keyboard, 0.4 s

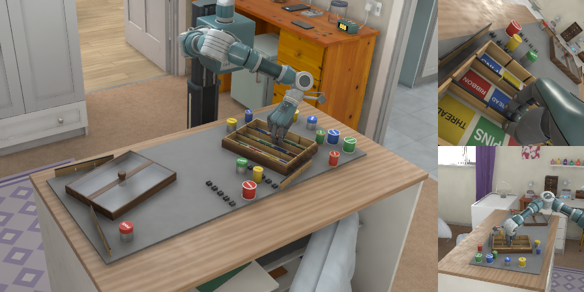R 256 926 1575, -6 100 -2, -63 -5 -78, 0, tips 14 40 124, 23 53 125, 5 53 124, -10 43 55, -22 41 51. Base. Camera 1913, 2 52 85, 100 -4 0

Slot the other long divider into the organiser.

> d1 f3 z2 thumb -1 -14 4 index 2 9 3 middle 0 7 3
